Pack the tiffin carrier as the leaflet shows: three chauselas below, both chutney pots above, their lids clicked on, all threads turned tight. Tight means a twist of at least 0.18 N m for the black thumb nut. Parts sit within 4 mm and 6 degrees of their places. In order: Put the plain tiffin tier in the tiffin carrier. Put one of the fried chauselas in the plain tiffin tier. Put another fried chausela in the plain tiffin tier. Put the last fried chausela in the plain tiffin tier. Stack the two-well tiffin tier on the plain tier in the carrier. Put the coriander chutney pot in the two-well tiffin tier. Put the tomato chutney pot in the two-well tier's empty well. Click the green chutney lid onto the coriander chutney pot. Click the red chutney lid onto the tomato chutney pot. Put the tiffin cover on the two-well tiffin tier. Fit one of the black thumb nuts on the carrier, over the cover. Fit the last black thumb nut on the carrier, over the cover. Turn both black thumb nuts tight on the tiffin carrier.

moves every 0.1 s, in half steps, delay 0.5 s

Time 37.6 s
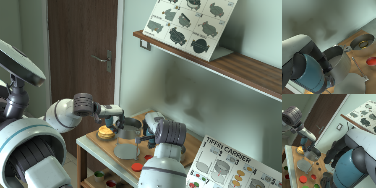C528 R525711569494591542488458590033t522531653i534584654m509585654e514755450 L492762657524595520427531439000t521453653i529434655m506431654e382787681

L503502500505492496500
L503504500506492499500
L503504500506492499500
L503504500
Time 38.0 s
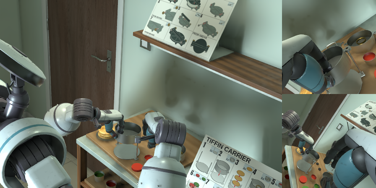C528 R525711569494591542488458590033t522531653i534584654m509585654e514755450 L492767657524595519427530439000t521452653i529434655m506431654e379789679

L502502501e499498504
L500508500e494498505
L500516500
L502522501
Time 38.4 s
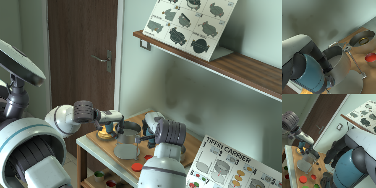C528 R525711569494591542488458590033t522531653i534584654m509585654e514755450 L492767657524594522430533437000t521452653i529434655m506431654e380790678

L499524502
L498528499
L498532499
L500534500
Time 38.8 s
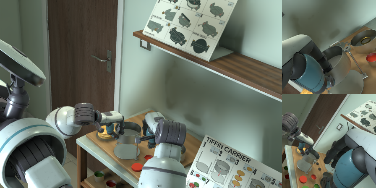C528 R525711569494591542488458590033t522531653i534584654m509585654e514756450 L493768657524594524431534436000t521452653i529434655m506431654e380790678

L500538500e475508494
L500540500e473506496
L498540499e475508494
L498538499e476508493
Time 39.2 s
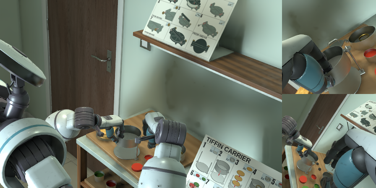C528 R525711569494591542488458590033t522531653i534584654m509585654e514755450 L493774657524594524431534436000t521452653i529434655m506431654e376792677

L500532500e480506493
L500518500
hold
L500502500
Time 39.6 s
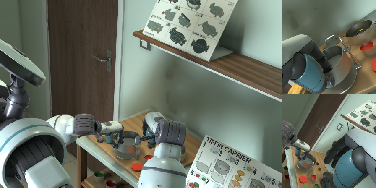C528 R525711569494591542488458590033t522531653i534584654m509585654e514755450 L493782657524594524431534436000t521452653i529434655m506431654e371794676

hold
Lt503483494i500512495m500507497
Lt501494498i500504499m500502499
Lt500501500i500499500m500499500
